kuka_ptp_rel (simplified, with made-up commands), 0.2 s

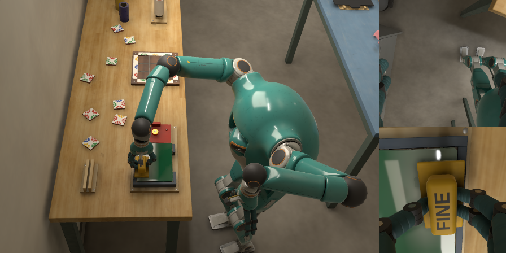R joints 123 36 -97 75 112 -77 74, 548 -17 73, 1 0 -100, 97 -25 1, 25, tips 0 -22 145, 12 21 146, -12 21 146. L joints 59 132 -20 122 -47 91 -62, 298 380 240, 0 0 -100, 0 -100 0, 126, tips 0 75 145, 12 -74 147, -12 -74 147. Torso joints 438. Base. Camera 768 954 1518, -25 -59 -77, -95 31 7

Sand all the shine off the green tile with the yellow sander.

R: PTP_REL {A1 -0.45, A2 9.87, A3 -1.01, A4 10.49, A5 -1.63, A6 1.46, A7 0.22}
R: GRIP(10.4)
L: PTP_REL {A1 0.14, A2 -0.01, A3 -0.74, A4 -0.13, A5 -0.20, A6 -0.20, A7 -0.47}
SET_base({forward -0.1, left -0.4, turn_left -0.01})
